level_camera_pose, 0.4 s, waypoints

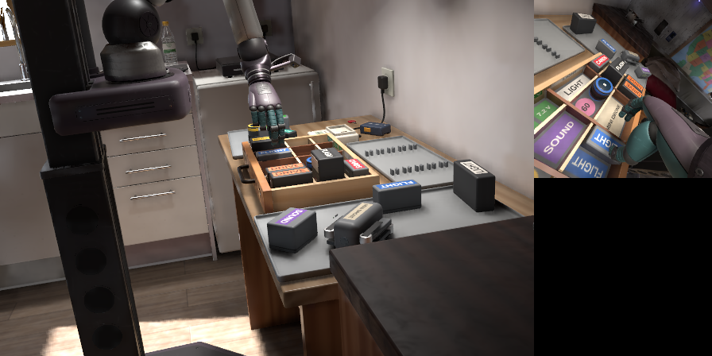R -14 332 1333, -1 100 -1, 19 -1 -98, 55, tips 15 12 125, 24 82 126, 7 82 126, -10 40 65, -22 40 59. Base. Camera 1195, -3 31 95, 100 10 0
R497583583499600499519499402055t500500500i500500500m500500500r500500500l500500500 B500500500

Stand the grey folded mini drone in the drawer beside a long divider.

R510576543500600499546499411056
